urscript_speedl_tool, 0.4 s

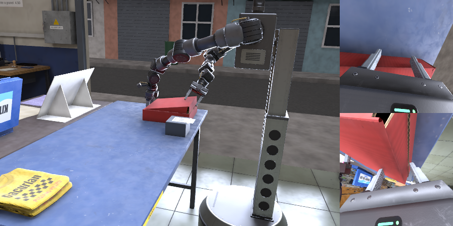R 151 426 1711, -49 71 -51, 87 43 -23, 70. L -117 478 1782, -12 95 28, 27 -24 93, 79. Base. Camera 1331, 1 28 96, 100 -4 0

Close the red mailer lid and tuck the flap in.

speedl(in_tool([0.014, 0.014, 0.016, -0.01, -0.01, 0.02]), a=5) # right
rq_move(93) # right
speedl(in_tool([0.000, 0.000, 0.000, 0.00, 0.00, 0.00]), a=5) # left
rq_move(71) # left
set_base([0.000, 0.000, 0.000])
